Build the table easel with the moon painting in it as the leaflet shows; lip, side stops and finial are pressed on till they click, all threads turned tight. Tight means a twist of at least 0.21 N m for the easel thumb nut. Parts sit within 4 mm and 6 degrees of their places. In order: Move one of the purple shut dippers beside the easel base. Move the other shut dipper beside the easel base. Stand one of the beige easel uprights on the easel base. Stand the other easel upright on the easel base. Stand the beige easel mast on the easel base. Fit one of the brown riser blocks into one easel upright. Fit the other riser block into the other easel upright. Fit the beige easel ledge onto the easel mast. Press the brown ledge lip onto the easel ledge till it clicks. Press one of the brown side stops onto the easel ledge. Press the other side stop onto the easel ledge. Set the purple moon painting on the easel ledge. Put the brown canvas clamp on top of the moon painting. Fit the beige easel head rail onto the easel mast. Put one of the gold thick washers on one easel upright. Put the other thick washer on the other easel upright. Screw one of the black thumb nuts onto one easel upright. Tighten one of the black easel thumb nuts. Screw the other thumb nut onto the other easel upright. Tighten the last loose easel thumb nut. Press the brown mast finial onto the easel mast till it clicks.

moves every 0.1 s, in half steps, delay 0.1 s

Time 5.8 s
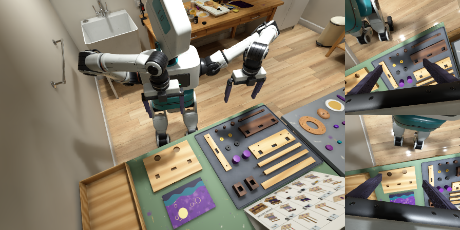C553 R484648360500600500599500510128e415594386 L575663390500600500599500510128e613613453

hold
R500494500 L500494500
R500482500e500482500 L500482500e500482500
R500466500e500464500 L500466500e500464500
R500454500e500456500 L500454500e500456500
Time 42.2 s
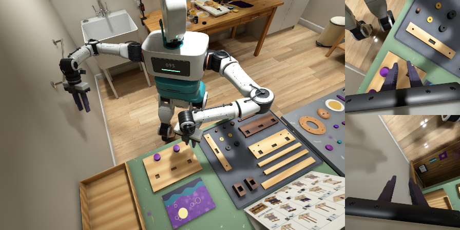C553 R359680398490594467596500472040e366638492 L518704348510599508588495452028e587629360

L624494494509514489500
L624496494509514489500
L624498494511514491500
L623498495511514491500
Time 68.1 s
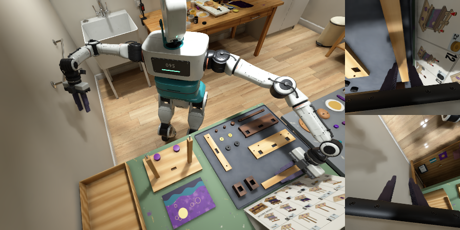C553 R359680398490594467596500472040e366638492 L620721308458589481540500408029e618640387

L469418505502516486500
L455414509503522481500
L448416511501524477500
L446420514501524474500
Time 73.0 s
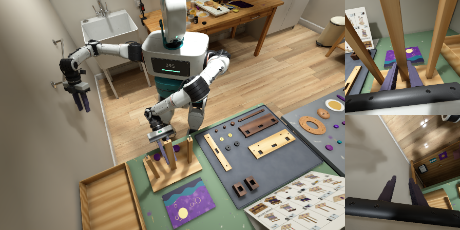C553 R359680398490594467596500472040e366639492 L487698322536546419408500460029e517618365

L500510500e504520493
L500510500e505516494
L500510500e500514497
L500508500e497506500
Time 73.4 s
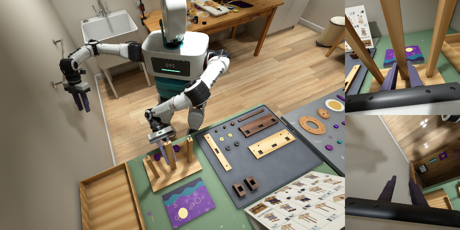C553 R359680398490594467596500472040e366638492 L487701322536546419408500460029e518621364

hold
L500504500
hold
hold
L500500500
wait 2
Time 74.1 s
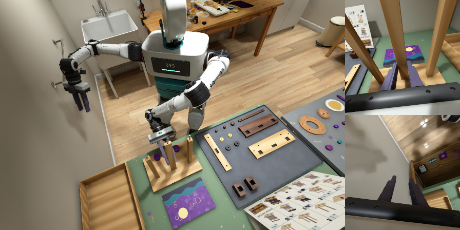C553 R359680398490594467596500472040e366638492 L487701322536545418408500460029e518621364

hold
L500500500500500500510
L500500500500500500509
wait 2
L499498504
L494492516506500502500
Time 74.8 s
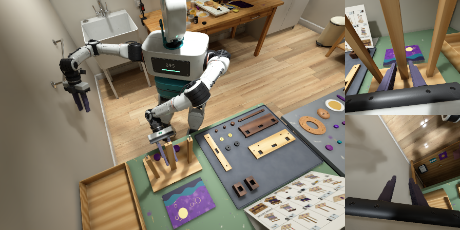C553 R359680398490594467596500472040e366638492 L487701322536545418408500460038e518621364

L489482531513500506500
L489470549519500509500
L499462562522500508500
L525464569520500507500
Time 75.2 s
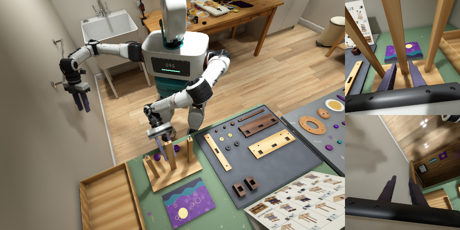C553 R359680398490594467596500472040e366638492 L485696331533556424408500460038e522614363

L556466567519500506500
L582468561519498506500
L600470549520498507500e611456490
L611478527520500507500
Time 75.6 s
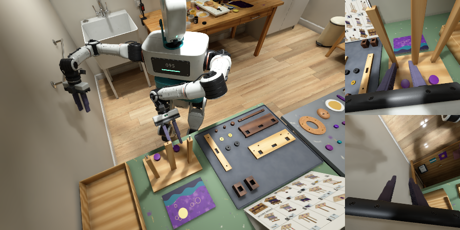C553 R359680398490594467596500472040e366638492 L499688345530568433408501461038e542605360

L618488501518502507508
L616500473515500507500
L610508449513500506500
L600516433509500505500
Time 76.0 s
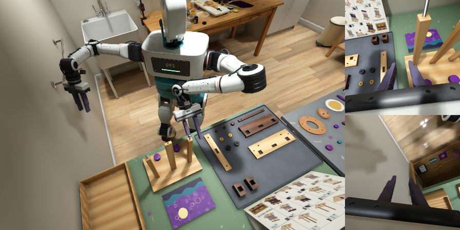C553 R359680398491594467596500472040e366638492 L524686342524578442407500462038e578605363

L592522424505500504500e618532547
L586526416e594544541
L582530412e576558534
L578536409497500500500e563566531
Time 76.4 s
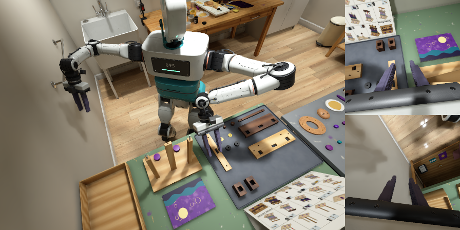C553 R359680398491594467596500472040e366638492 L543692324522581445407499463046e601615372

L575538407494498498500e543556521
L575540407493496496500e522536511
L567540413491498495500e510532504
L556540429491498495500e504532498
